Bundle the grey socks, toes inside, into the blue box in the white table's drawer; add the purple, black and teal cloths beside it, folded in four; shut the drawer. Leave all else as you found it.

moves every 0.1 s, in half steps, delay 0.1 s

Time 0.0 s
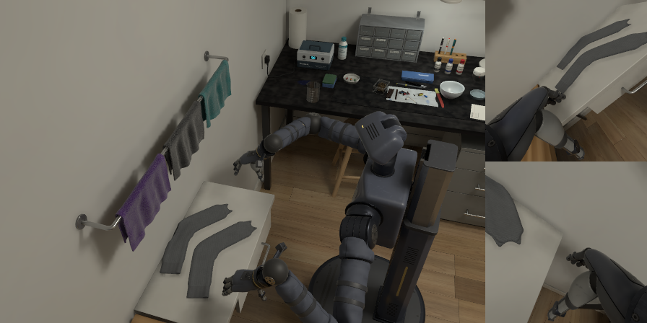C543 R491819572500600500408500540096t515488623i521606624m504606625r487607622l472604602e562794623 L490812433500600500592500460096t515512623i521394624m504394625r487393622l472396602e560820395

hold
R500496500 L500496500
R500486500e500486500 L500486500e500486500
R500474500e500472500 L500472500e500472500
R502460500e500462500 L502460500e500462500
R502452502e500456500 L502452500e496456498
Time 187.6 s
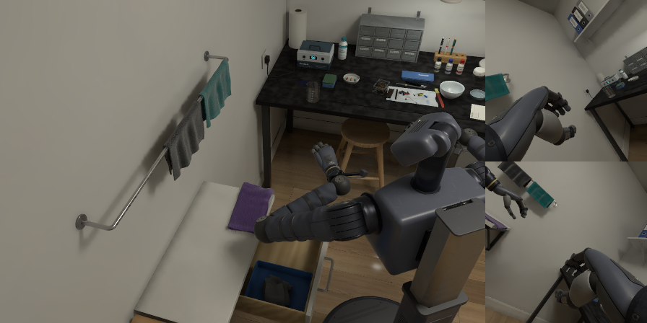C543 R674810607434567532439426529039t515520624i521574626m504574625r487574622l473577610e737794510 L575797578491564577516577438029t515475625i521431625m504431625r487430622l472429610e510800492

B500500428
R498500500 B500500432
B500500437
R498500500 B500500443
B500500448
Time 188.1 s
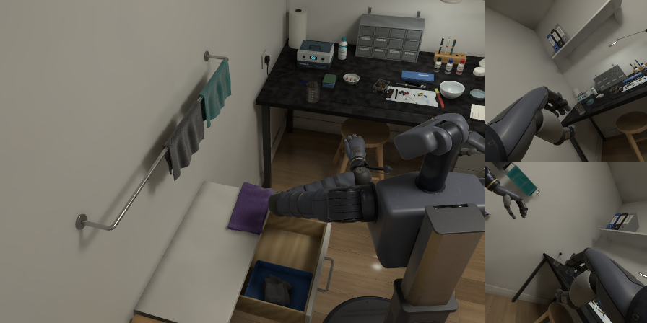C543 R711810590444567548448426543039t515520624i521574626m504574625r487574622l473577610e748794481 L607797586510564576500577436029t515475625i521431625m504431625r487430622l472429610e524800518

R498498500 B500500454
L498500500 B500500461
B500500469
R498500500 L496500500 B500500476
B500500483
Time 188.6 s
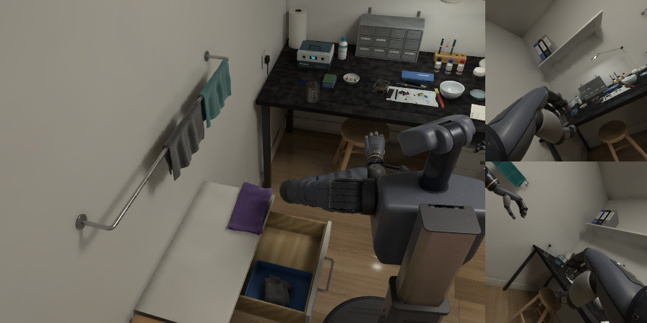C543 R729810577451567555455426550039t515520624i521574626m504574625r487574622l473577610e751794463 L626797587521564574492577436029t515475625i521431625m504431625r487430622l472429610e533800531

R496500502 B500500491
L498500500 B503500497
B514500500
B529500501
B543500501
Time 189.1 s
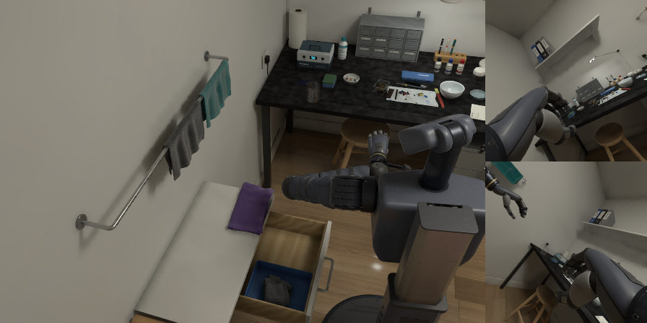C543 R731809582452567556455426550039t515520624i521574626m504574625r487574622l473577610e752794467 L629796594522563574491577437029t515475625i521431625m504431625r487430622l472429610e535800538

B552500501
L500502504 B555500500
B553500500
B545500500
B532500500
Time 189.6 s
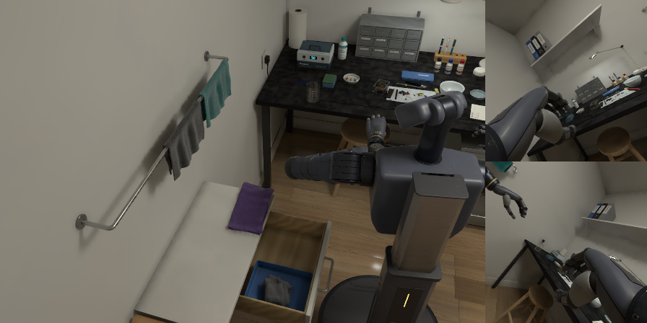C543 R735810608452567556455426551039t515520624i521574626m504574625r487574622l473577610e756794494 L633797620522564574491577436029t515475625i521431625m504431625r487430622l472429610e539800565

B516500500
B504500502
B499500508
B499500516
B500500525
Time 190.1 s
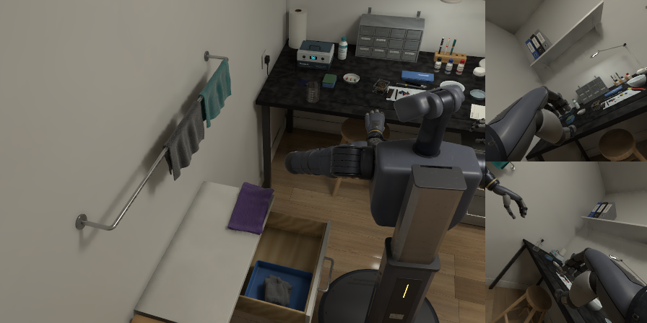C543 R732810615450567554454426549039t515520624i521574626m504574625r487574622l473577610e757794501 L629797623520564575493577436029t515475625i521431625m504431625r487430622l472429610e538800567

R498502506 B500500532
R498500502500498500500 L498500500 B500500539
R498498498 B500500545
B500500551
B500500557
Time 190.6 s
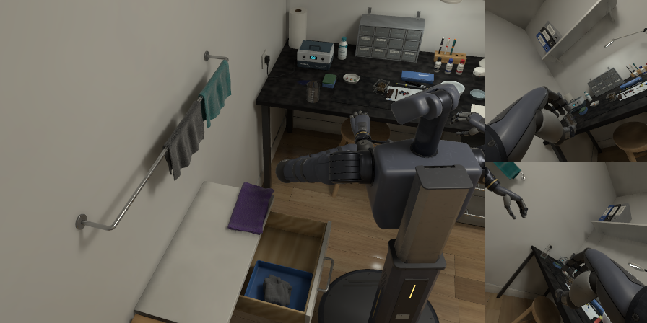C543 R713810629442567546447426542039t515520624i521574626m504574625r487574622l473577610e753794521 L610797622509564577502577436029t515475625i521431625m504431625r487430622l472429610e527800552

R498500502 L498500500 B500500562
B500500567
B500500572
L498500500500498500500 B500500576
B500500579
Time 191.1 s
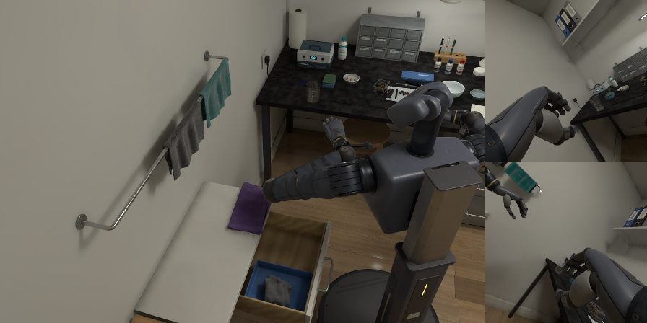C543 R669810647432567528437426525039t515520624i521574626m504574625r487574622l473577610e741794551 L572797611486564576520577439029t515475625i521431625m504431625r487430622l472429610e514800524

B500500581
B500500583
R498498498 L500500498 B500500585
B500500585
B500500585
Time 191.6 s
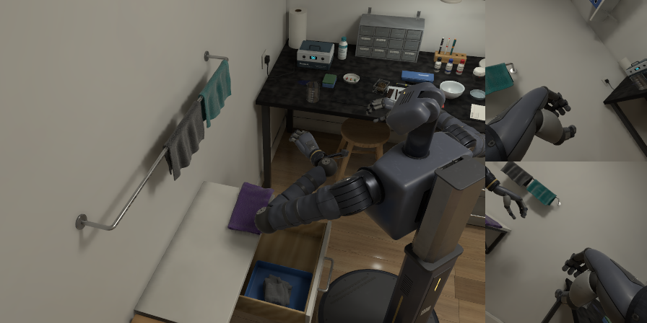C543 R623810652426567508433426506039t515520624i521574626m504574625r487574622l473577610e716794583 L540797590466564569536577447029t515475625i521431625m504431625r487430622l472429610e509800487

B500500584
B500500582
B500500579
B500500576
R502500500 B500500573
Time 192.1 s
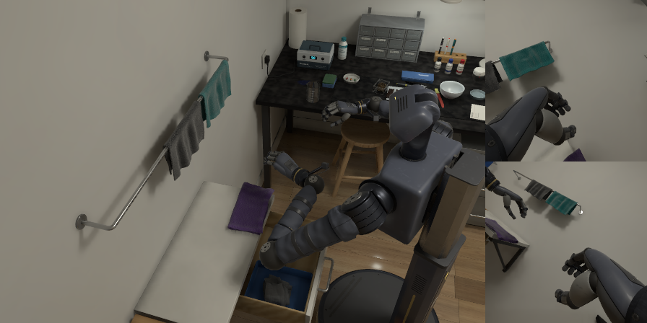C543 R570810641428567483434426484039t515520624i521574626m504574625r487574622l473577610e684794604 L512797556445564554552577462029t515475625i521431625m504431625r487430622l472429610e514800452

B500500569
B500500564
B500500558
B500500552
R502500502 L502498502 B500500546
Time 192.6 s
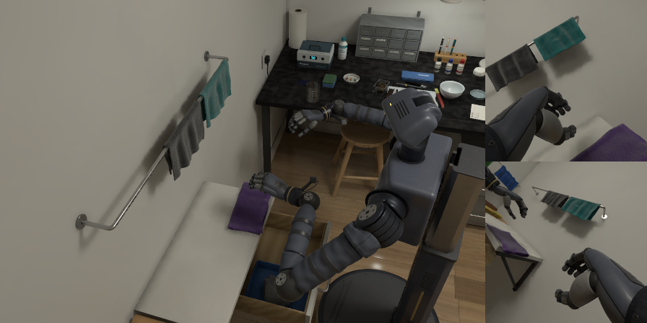C543 R538810624433567468440426470039t515520624i521574626m504574625r487574622l473577610e655794614 L500797528435564541559577474029t515475625i521431625m504431625r487430622l472429610e526800426

B500500540
L500500502 B500500533
B500500525
B500500517
R504500502 L502500502500502500500 B500500510
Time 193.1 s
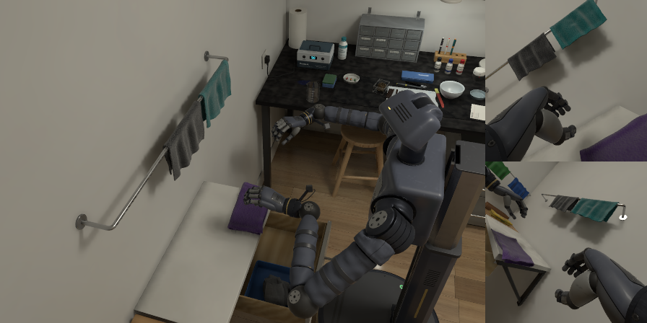C543 R526810615437567462443426465039t515520624i521574626m504574625r487574622l473577610e641794616 L496797516431564534561577480029t515475625i521431625m504431625r487430622l472429610e534800415

hold
hold
hold
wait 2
R498498498500500502500
R494494498498502504500
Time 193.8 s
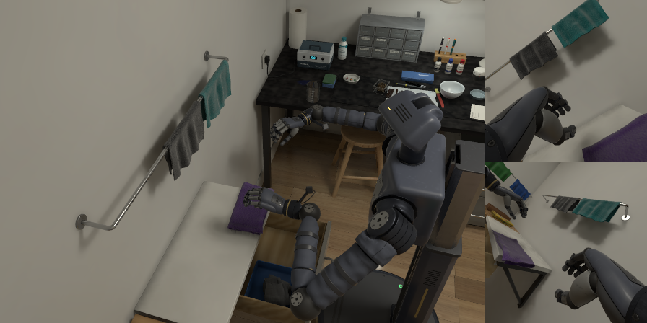C543 R525810614436567461444426464039t515520624i521574626m504574625r487574622l473577610e640794616 L496797515431564534561577480029t515475625i521431625m504431625r487430622l472429610e534800414

R490490497496502506500e498496502
R486486495497504510500e496492506
R482482495497506512500e496496504
R478482496495508514500e494498502
R474480498493510515500e492496503
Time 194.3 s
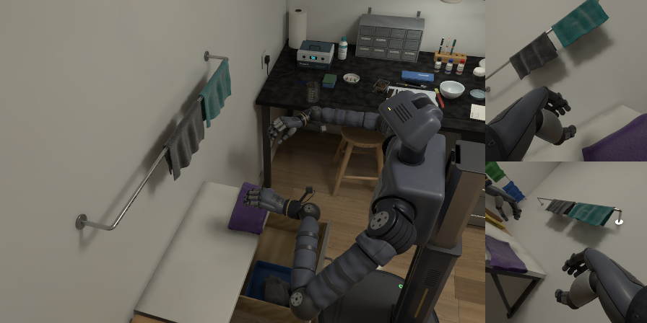C543 R520805613428558462450419470039t515520624i521574626m504574625r487574622l473577610e639793617 L496797515431564534561577480029t515475625i521431625m504431625r487430622l472429610e534800414

R470482500491514515500e490496503
R468484503491516515500e490496503
R468490507491518513500e490496505
R467496511491522509500e490496505
R467506513490524503500e490494505
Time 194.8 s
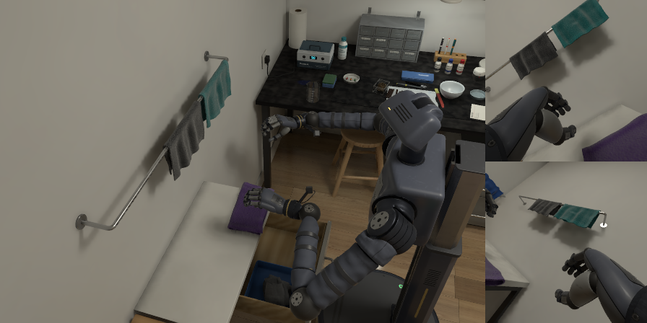C543 R511802616417547471455412486039t515520624i521574626m504574625r487574622l473577610e637792618 L496797515431564534561577480029t515475625i521431625m504431625r487430622l472429610e534800414

R469516516490526497500e490492505
R473530516491526491500e490492505
R477544516493526485500e490492505
R481556514494524478500e490492505
R489566511496522472500e490492505
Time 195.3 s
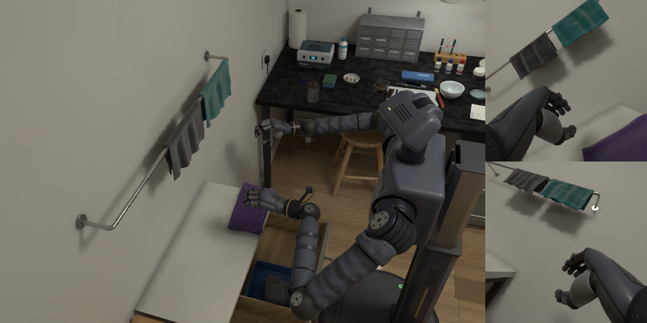C543 R505812620418555486444417502039t515520624i521574626m504574625r487574622l473577610e634790619 L496797515431564534561577480029t515475625i521431625m504431625r487430622l472429610e534800414

R495566508497518468500e491490507
R498562506503514466500e489488507
R500554506509508463500
R502542502511500463500e485482509
R506532498513494465500e485480509
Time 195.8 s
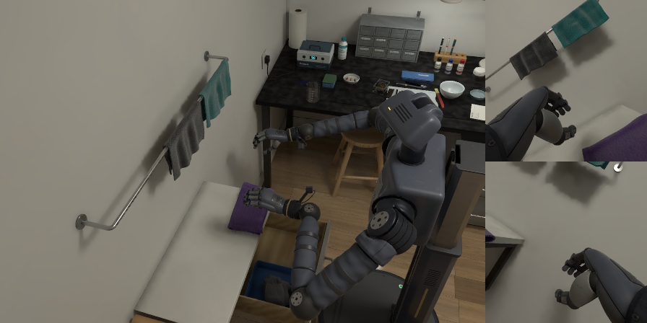C543 R505829622438579496421439506039t515520624i521574626m504574625r487574622l473577610e630786621 L496797515431564534561577480029t515475625i521431625m504431625r487430622l472429610e534800414

R511522487513486467500e487480509
R515514481512480469500e489482507
R516506473510476473500
R517502467506470477500
R519496462505468482500
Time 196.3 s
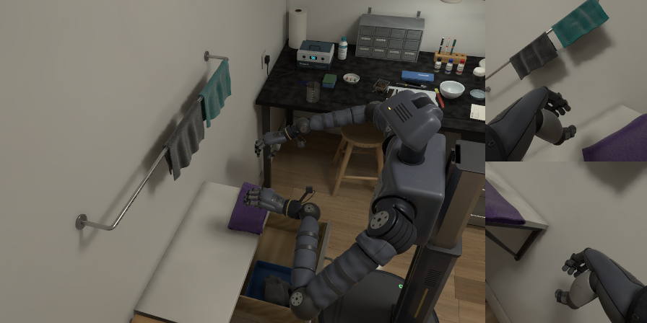C543 R510833615464593494409464481039t515520624i521574626m504574625r487574622l473577610e627781623 L496797515431564534561577480029t515475625i521431625m504431625r487430622l472429610e534800414

R519492462503468488500e492484507
R517488463501468492500e492482507
R517486467500470494500e492488505
R516484469498474496500e494490504
R512486473498478498500e496494502
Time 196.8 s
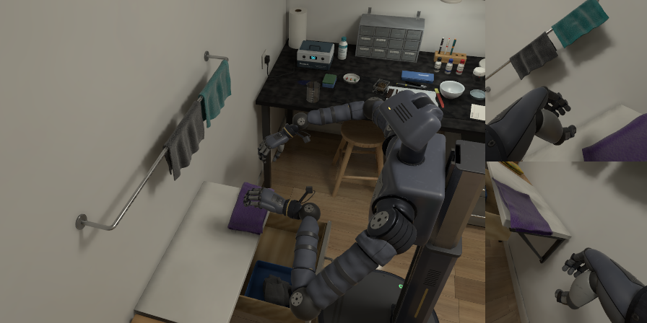C543 R515830605472595487415469457039t515520624i521574626m504574625r487574622l473577610e626778625 L496797515431564534561577480029t515475625i521431625m504431625r487430622l472429610e534800414

R508488479498482498500e496492502
R507490485498486500500
R505494492500492500500
hold
hold
